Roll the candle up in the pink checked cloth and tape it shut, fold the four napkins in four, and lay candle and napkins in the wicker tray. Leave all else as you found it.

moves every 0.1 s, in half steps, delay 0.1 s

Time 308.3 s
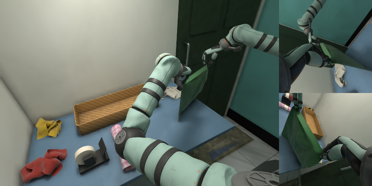C534 R584588437485599500407486534000t512533605i518541605m503537604e667567386 L543588399502590545416526452000t513465605i519460605m505462605e486586315

R520504475 L520504475
R519504476 L520506475
R520506478 L519506476
R519508476 L519506476
R519506476 L519508476
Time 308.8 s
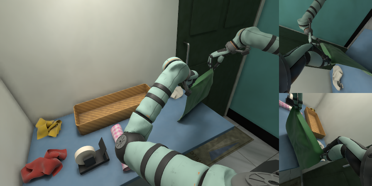C534 R590590431485599500407486534000t512533605i518541605m503537604e676568383 L548590393502590545416526452000t513465605i519460605m505462605e486589314

R519508476 L516510476
R517510478 L516510476
R516508479 L516510479
R512506483 L513508485
R509504489 L509504489
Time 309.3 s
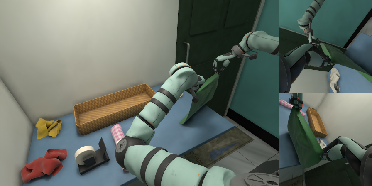C534 R595594426485599500407486534000t512533605i518541605m503537604e683568379 L553594388502590544416526452000t513465605i519460605m505462605e486591312

R504502493 L503502492
L500498494
hold
hold
hold
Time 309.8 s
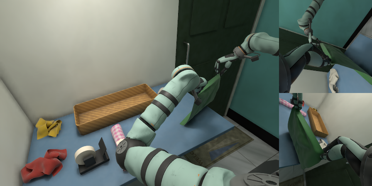C534 R596595424485599500407486534000t512533605i518541605m503537604e684568378 L555595386502590544416526452000t513465605i519460605m505462605e486592312

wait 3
R500500494 L500502492
R502504490 L503506486
R502508484 L505508482
R503512483 L506512477
R505514482 L506516475
R506516480 L506518475
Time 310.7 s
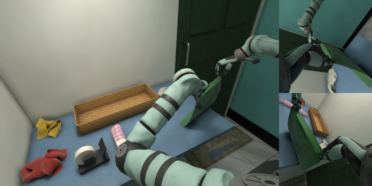C534 R597597422485599500407486534000t512533605i518541605m503537604e686569377 L556597383502590544416526452000t513465605i519460605m505462605e486594310

R506518483 L509518475
R506520483 L509518478
R507518482 L507520479e504524487
R509520483 L507520479e507526487
R509520483499500499500 L510520482499500499500
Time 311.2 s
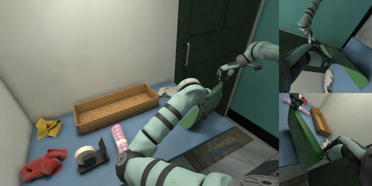C534 R598603418485599500407486534000t512533605i518541605m503537604e690571374 L558603377502590545416526452000t513465605i519460605m505462605e486600306

R512520483499500496500 L513522485
R513522485499500496500 L513522485496502499500
R514522486497500494500 L513522485
R513524487497500491500 L512526486494502497500
R510526487497500491500 L509526489494504494500
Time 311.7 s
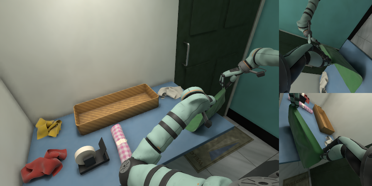C534 R602610414489599499407490534000t512533605i518541605m503537604e693571372 L562610373503591542416526452000t513465605i519460605m505462605e488605303

R503522492496500490500 L503522492493506493500
R497518497496500487500 L497520497490508490500
R489514508496500484500 L487516510489510489500
R478512518496500484500 L478512518489510489500
R474512519497500486500 L476512521490510490500
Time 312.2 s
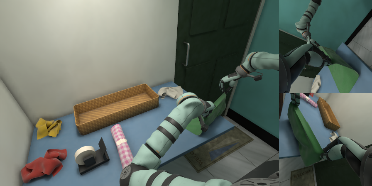C534 R603617413500600495406502534000t512533605i518541605m503537604e689573374 L562617373513593534415529455000t513465605i519460605m505462605e488607300

R476512518499500487500 L476512521490510490500
R480512517499500487500 L478514518490510490500
R481514515499500487500 L481516515492510491500
R481516515499500487500 L481516515492510491500
R481516515499500490500 L481516515490508493500
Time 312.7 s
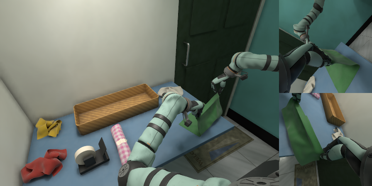C534 R597622419513599492407515534000t512534605i518541605m503537604e678576381 L557622379525594523414533461000t512465605i519460605m505462605e487606301

R481518515499500490500 L481518515490508493500
R483518514499500490500 L483518514492508491500
R484518512497500489500 L483518514493510493500
R483518511497498489500 L483520514492510494500
R483520511500498489500 L486520514492508494500
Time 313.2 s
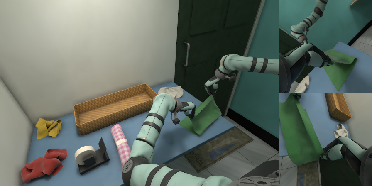C534 R592628424523597489409525533000t513534605i518541605m503536604e667578385 L552628383534593512413536466000t512465605i519460605m505462605e490606305

R484520512500500489500 L486522514493508493500
R487520510499500490500 L487522510493510493500
R489518508499500490500 L487520510492508494500
R490516507499500493500 L491514508493506496500
R493510504500500494500 L494510503497504497500
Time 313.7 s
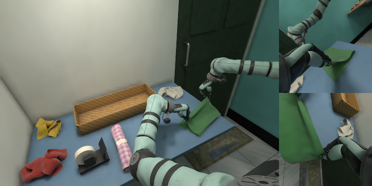C534 R588634427533593487412536532000t513534605i518541605m503536604e656580387 L548634387541591502413540470000t512465605i519460605m505462605e495605310

L497504500
hold
hold
L500496497500502500500
hold
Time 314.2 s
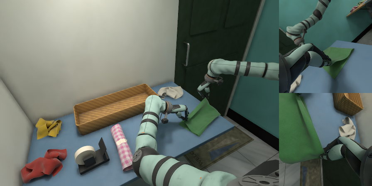C534 R587636428535593487413538532000t513534605i518541605m503536604e653580387 L547636388543590500413541471000t512465605i519460605m505462605e497605312

hold
R499502499 L499500499
R496504501499500499500 L496504501499500499500
R494508503 L494508503499502499500
R493512504499500496500 L493512504499502499500
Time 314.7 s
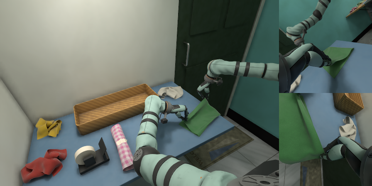C534 R587637429536592487413538532000t513534605i518541605m503536604e652581387 L547637388543590499413541472000t512465605i519460605m505462605e498605313

R493514504500500494500 L494514506497502497500
R493512504499498496500 L493512504
R494508503500500497500 L494508503500502500500
R496504501501500499500 L497506500499502501500
hold
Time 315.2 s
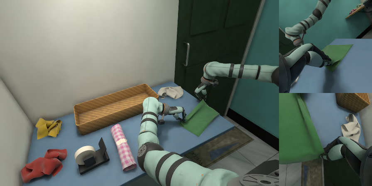C534 R585641430539591485415542531000t513534605i518541605m503536604e646582387 L545641390545589496413542473000t512465605i519460605m505462605e501604316

R500498497 L500498497500500500500
hold
hold
Li497513494
Rt502515494i499491496m501501499 Lt502485494i498507497m499502498
Rt501501498i500503500m500510501 Lt501500498i499495500m499492500
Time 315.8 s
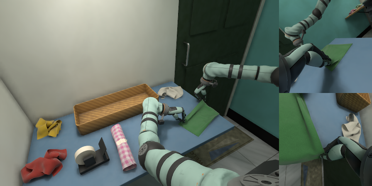C534 R585642431539591486415542531000t513534605i518542605m503536604e646583387 L545642390545589496413542473000t512465605i519460605m505462605e502604316

Rt500491499i500512500m500515501 Lt501510499i500487501m499484500
Rt500489500i500514500m500514501 Lt501511500i499489500
Rt500489501i500512500m501512501 Lt501511500i499485499m499486500
Rt500495501i500505500m501506501 Lt500505500i500492499m500494500
Li500496500m500498500
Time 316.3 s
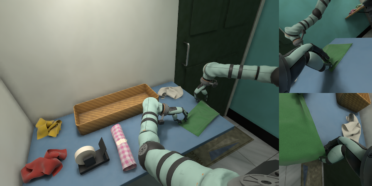C534 R585642431539591486415542531018t513524605i518556605m503554605e646583387 L545642390545589496413542473018t513476604i517446605m503445605e502604316

Ri500499500 Li500501500m500501500
hold
Li500501500
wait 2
R497494503 L496494501
R496490510 L490490504
R494486517 L483486505
R493486521 L479482507
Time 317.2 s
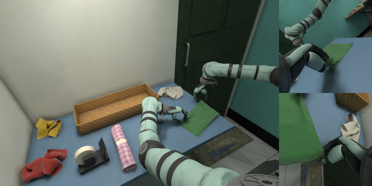C534 R584641432539591486415542531019t513523605i518555605m504555606e644582387 L544641391545589496413542473019t513476604i517445605m503445605e502603317

R495484518 L477480505
R497482514 L477478502
R501482510501498504500 L477476500500496503500
R504480510503496506500 L479476498500492506500
R508480511506496509500 L480476497501490507500
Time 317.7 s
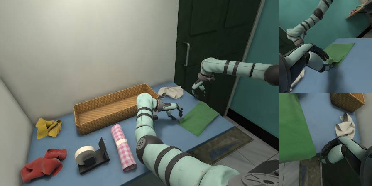C534 R583638437538591486414541531019t513523605i518555605m504555606e639580387 L537636393544590496413541472019t513476604i517445605m503445605e500600318

R511480511505496511500 L479474495503488509500
R514480509504494513500 L479472495501486510500
R514480509504492516500 L482472495500484511500
R518482510505490517500 L483472494501484513500
R518482507505492517500 L483474491501484513500
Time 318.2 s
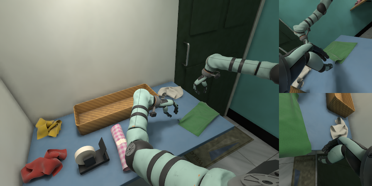C534 R586633441529595492408530527019t513523605i518555605m504555606e645580388 L531630393536593502414534462019t513476604i517445605m503445605e492598313

R517484503504494516500 L487478493498486510500
R513488502503494511500 L492482494498490507500
R506494500 L496488496501494504500
R501496499500500503500
hold
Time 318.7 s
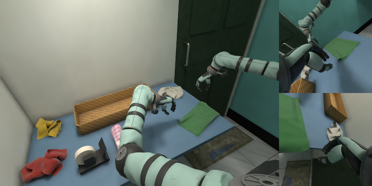C534 R589630443517598496404518522019t513523605i518555605m504555606e652581387 L528625392527596505416526452019t513476604i517445605m503445605e486596308

hold
R507498496503498503500t500498500i500502500m500502500 L493490493t500503500i500496500m500496500
R511500495506498509500t500493500i500507500m500507500 L486482488500498503500t500509500i500490500m500491500
R516502493507496513500t500487500i500513500m500513500 L479476484500494506500t500510500i500490500m500490500
R521502493510494516500 L473470481501494504500
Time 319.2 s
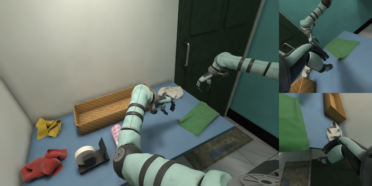C534 R590631443514599498403514522023t513522605i518557605m504557606e655583386 L526624391526596506416525451025t513479604i518442605m503442605e484595307

R523504492510492519500 L469468480501494504500
R523506492510492521500 L466468480501494507500
R521508490510494521500 L465468478500494506500
R521508490511492520500 L466468477500492506500
R520506489511492520500 L466470477501492504500
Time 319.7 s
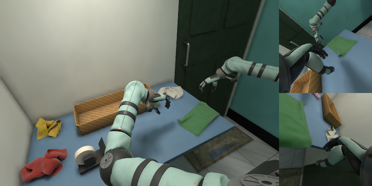C534 R595633442496600508401494516045t513511605i518568605m504568606e667589381 L517616386520598508418521446039t513487604i518435605m503435605e477590301

R517506489510492521500 L466472477501494504500
R516508488510492521500 L466472477500494503500
R516508488510492521500 L468474478500494503500
R514508489510492521500 L469474477500494503500
R513510487510492521500 L468474475500494503500
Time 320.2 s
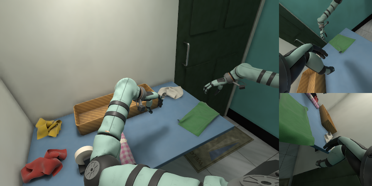C534 R599635440475595516404473506045t513510605i518568605m504568606e676597374 L508609380515598511422519441039t513487604i518435605m503434605e471585293

R512508486507492521500 L466478477500494503500
R512508486507492521500 L466478477500492500500
R509510483508492523500 L466480477500492500500
R509510483508492523500 L469480477500494500500
R507510485505492523500 L469480477500494500500
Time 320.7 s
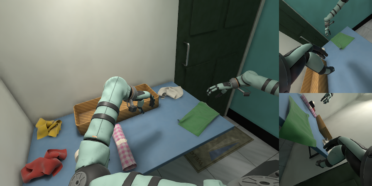C534 R602638436454586521411454496045t513510605i518568605m504568606e677607367 L498603374513598512426517435039t513487604i518435605m503434605e467581285

R506510483504492521500 L468482475500492500500
R506510483504490521500 L468482475500492500500
R506510483505490523500 L468482475499494499500
R503510483502490523500 L468482475499494499500
R502510482502490523500e468522495 L469482474500492500500
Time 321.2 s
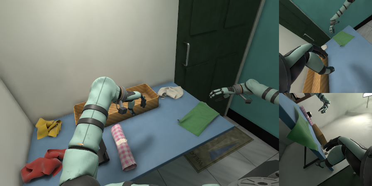C534 R603641432435573520424436486045t513510605i518568605m504568606e674614362 L489599368513598512430518431039t513487604i518435605m503434605e464577277

R502510482502490523500e460524494 L469484474499492501500
R500510480501490521500e458520499 L469484474499492501500
R499512482498490521500e456512504 L469484474500492500500
R499512482498490521500e456506509 L469486474500492500500
R497512480498488521500e456502512 L469486474500492500500
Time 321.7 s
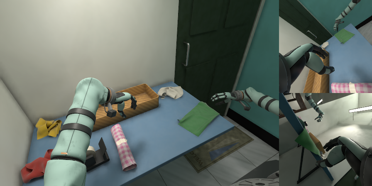C534 R603645427419557513442422479045t513510605i518568605m504568606e665620360 L480595361512598513436517425039t513487604i518435605m503434605e463573269

R496510479495488521500e456496518 L469488474500492500500
R496510479494488520500e457490522 L472488474500492500500
R495510480495490518500e457478530 L474490476500492500500
R495508483494492514500e464474532 L479492481500494500500
R496502487496494510500e473474529 L486494486499496501500
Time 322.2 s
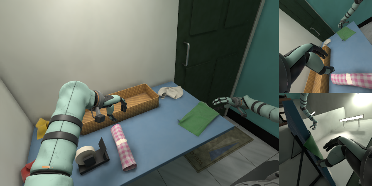C534 R601648422408539503461411477045t513510605i518568605m504568606e653619365 L471592354511598514442518421039t513487604i518435605m503434605e462569261

R499500490499496504500 L494496491
hold
hold
hold
hold
hold
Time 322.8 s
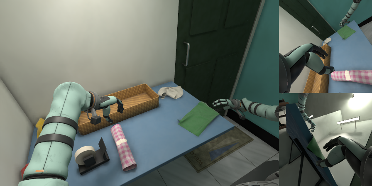C534 R601649420406535499466409478045t513510605i518568605m504568606e650616368 L469592352510599514443517419039t513487604i518435605m503434605e462568259

R503494497
L503496500
R501494496
hold
L503498497
hold
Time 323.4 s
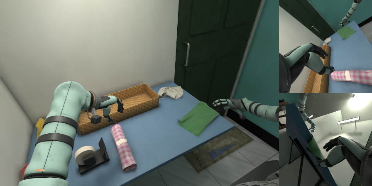C534 R601649420406535499466409478045t513510605i518568605m504568606e651617367 L469591353510599514443517419039t513487604i518435605m503434605e462568260

R497498497
R493500496
R489500491
R485500490
R482500490
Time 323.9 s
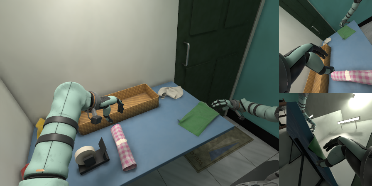C534 R598650419406535499466409478045t513510605i518568605m504568606e650617367 L469592353510599514443517419039t513487604i518435605m503434605e462568259

R482496493e483506494
R483494491e482508493
R483494491e486508491
R487496493e489506494
R492496494
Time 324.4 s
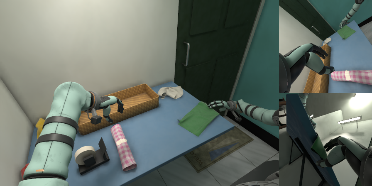C534 R593650418407536499466409478045t513510605i518568605m504568606e647620364 L469592353510599514443517419039t513487604i518435605m503434605e462568259

hold
R500496497
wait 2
Rt500504500i500497500m500497500
R504494499t500506500i500495500m500495500
R504492499i500495500m500494500
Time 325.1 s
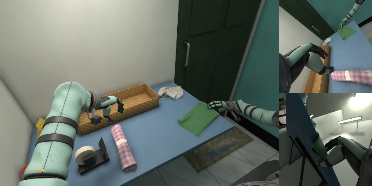C534 R592650418406535499466409478042t513512605i518567605m504567606e646621363 L469592353510599514443517419039t513487604i518435605m503434605e462568259

R504492499t500506500i500495500m500494500e491496506
R506492500t500506500i500495500m500494500e491496506
R506492500i500495500m500494500
R504490501t500506499i500495500m500494499
R503490500t500506499i500495500m500494499
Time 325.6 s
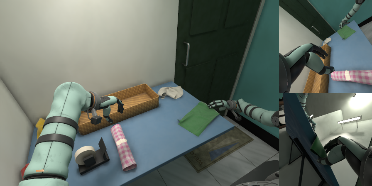C534 R593648418406535499466409478026t513520605i518559605m504558606e645621362 L469592353510599514443517419039t513487604i518435605m503434605e462568259

R504492499i500495500m500494500
R506492500t500504500i500495500
R506492500i500495500m500496500
R506492500t500503500i500495500m500495500
R504492499t500504500i500494500m500495500
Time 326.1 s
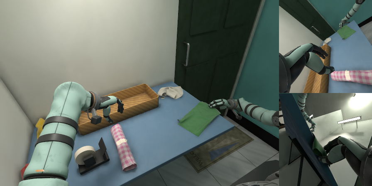C534 R594647419406535499466409478012t513526604i518552605m504550605e646621362 L469592353510599514443517419039t513487604i518435605m503434605e462568259

Rt500504500i500494500m500495500
R501496499t500504500i500494500m500495500
Rt500504500i500493499m500495500
Rt500505500i500492499m500495500
Rt499505500i499496499m500494500
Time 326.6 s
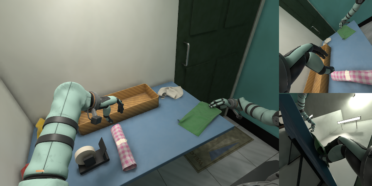C534 R594646419406535499466409478002t513531605i519548607m504544606e646621363 L470592353510599514443517419039t513487604i518435605m503434605e462568259

Rt500506500
Rt500508499m500497498
Rt500508498i499492498m500495497
Rt501515495i499487496m500491496
Rt502521491i499481493m501488495
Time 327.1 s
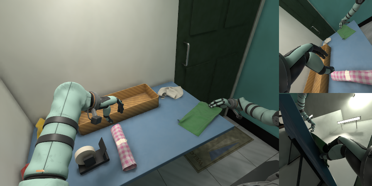C534 R594646419406535499466409478000t513533606i518548607m503544607e646621363 L469592353510599514443517419039t513487604i518435605m503434605e462568260

Rt502524489i498480492m501488494
Rm501488494
R501502496t502523490
R501502496
hold
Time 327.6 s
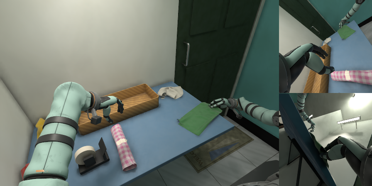C534 R595646419406535499466409478000t515535605i519545606m502538606e646621363 L469592353510599514443517419039t513487604i518435605m503434605e462569260

hold
hold
R500492497500500497500
R499480496503500494500
R499464493506500494500
R497454491506498492500
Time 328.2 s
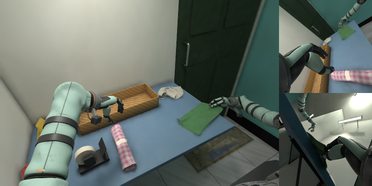C534 R594643419407538500463410477000t515535605i520544606m502538605e646623360 L469592353510599514443517419039t513487604i518435605m503434605e462569260

R494448491507498490500
R494446491507500490500
R493448490509500489500
R492448491509500489500
R490448490509500489500
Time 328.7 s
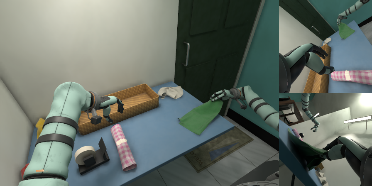C534 R592630417412548503454417470000t515535605i520544606m502538605e648627354 L469592353510599514443517419039t513487604i518435605m503434605e462568259

R489448486509500486500
R486448486509500486500
R485450484510500487500
R485450484510500487500
R482452484509500486500e496492513
